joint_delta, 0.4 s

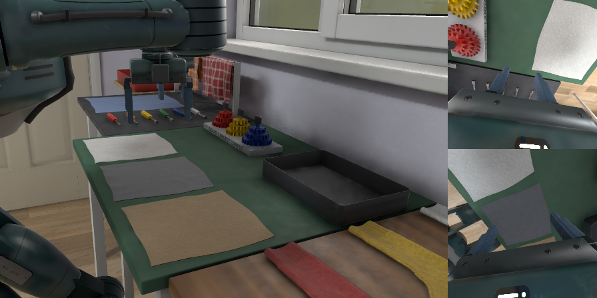R joints 94 -17 -88 83 93 -92 6, 310 174 118, 1 -2 -100, 100 7 1, 110. L joints 59 87 -53 114 91 -96 -49, 359 424 116, -1 0 -100, -97 -25 1, 52. Torso joints 265. Base. Camera 265 -665 327, 21 92 -32, 98 -21 3

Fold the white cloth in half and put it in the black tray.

R500501500501500500500500 L518412508488471456523500 B503509536
